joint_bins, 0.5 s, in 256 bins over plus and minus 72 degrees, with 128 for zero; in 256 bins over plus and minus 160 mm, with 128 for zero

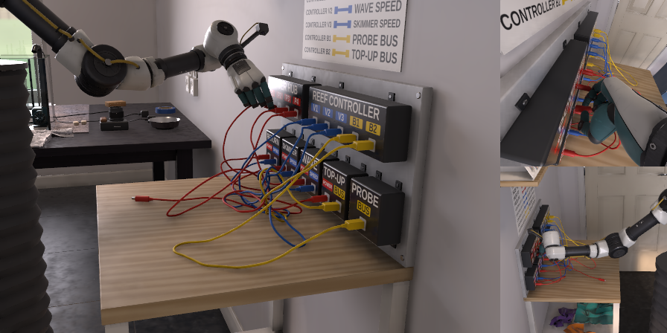R joints 31 29 67 -21 -96 123, 470 -601 190, 35 -32 -88, -66 -75 1, 0, tips 14 37 105, 18 58 108, 7 45 63, -10 43 56, -22 42 51. Torso joints 454. Base. Camera -513 -1307 373, 76 59 -26, 62 -79 1

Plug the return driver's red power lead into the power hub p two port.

128 128 128 129 128 129 0 128 128 128 128 128 128 128 128 128 128 128 128 128 128 128 128 128 128 128
